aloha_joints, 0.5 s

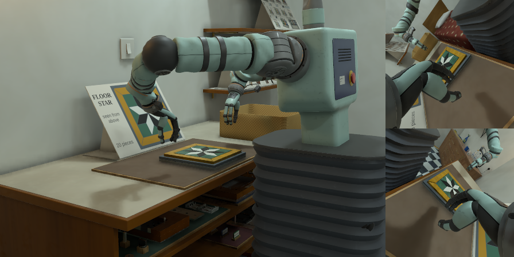R joints 49 72 -51 108 127 -70 -36, 418 -217 121, 0 0 -100, -1 100 0, 33, tips 13 17 104, 20 62 105, 6 62 105. L joints 71 75 -80 105 141 -62 -56, 419 210 122, 0 -1 -100, 17 99 -1, 32, tips 12 -17 104, 20 -62 106, 5 -62 105. Torso joints 268. Base. Camera -441 1390 423, 54 -83 -18, -84 -54 0
[1.246, 1.301, -1.397, 1.833, 2.462, -1.076, -0.971, 0.40, 0.012, -0.017, 0.104, 0.020, -0.062, 0.106, 0.005, -0.062, 0.105, 0.851, 1.254, -0.887, 1.888, 2.217, -1.222, -0.628, 0.40, 0.013, 0.017, 0.104, 0.020, 0.062, 0.105, 0.006, 0.062, 0.105, 0.268, 0.000, 0.000, 0.000]

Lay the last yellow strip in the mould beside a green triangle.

[1.247, 1.301, -1.397, 1.833, 2.461, -1.076, -0.971, 0.40, 0.012, -0.017, 0.104, 0.020, -0.062, 0.106, 0.005, -0.062, 0.105, 0.849, 1.258, -0.887, 1.886, 2.222, -1.227, -0.631, 0.41, 0.013, 0.017, 0.104, 0.020, 0.062, 0.105, 0.005, 0.062, 0.105, 0.268, 0.000, 0.000, 0.000]
